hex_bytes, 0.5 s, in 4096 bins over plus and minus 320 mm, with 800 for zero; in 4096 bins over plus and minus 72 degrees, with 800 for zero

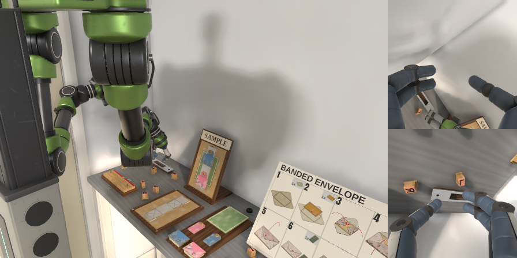R -163 633 1272, -4 92 38, -89 -21 41, 33, tips 0 -26 146, 12 25 147, -12 25 147. L -341 349 1359, 53 35 77, 69 -70 -16, 47, tips 0 33 129, 12 -32 130, -12 -32 130. Base. Camera 727, 0 36 93, 100 0 0

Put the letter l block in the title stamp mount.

7E188386A7378D0407BBC8008008008008008008008008008008008008008008009EE800800800800800800800800800800800800
